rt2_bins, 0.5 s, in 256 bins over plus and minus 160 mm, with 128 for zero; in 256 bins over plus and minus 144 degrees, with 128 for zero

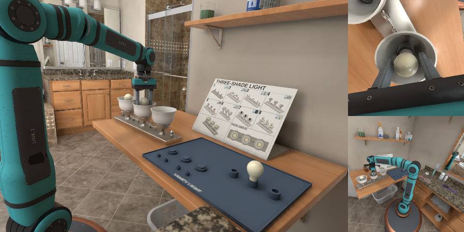R 432 399 937, 0 0 -100, -99 -15 0, 53. Base. Camera 299 -630 1156, 26 93 -26, 96 -26 5

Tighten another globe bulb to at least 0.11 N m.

0 128 129 128 128 128 181 133 128 128 128
